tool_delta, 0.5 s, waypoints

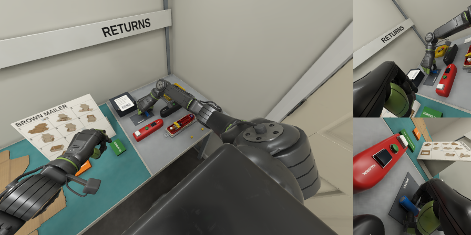R -195 588 498, -28 94 20, -78 -10 -62, 9, tips 17 26 106, 18 58 108, 6 43 74, -10 40 66, -21 39 60. L -250 414 214, 6 88 48, -8 48 -87, 0, tips 21 -44 80, 17 -47 124, 6 -44 74, -10 -40 66, -22 -38 60. Base. Head -39 52. Camera 594, 0 78 62, 100 0 0

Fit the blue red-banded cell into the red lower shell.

R500499500500500500491t502511497i502490495m500500495r500500494l502501495 L500500500t500500500i500499500m500500500r500500500l500499501 B500500500
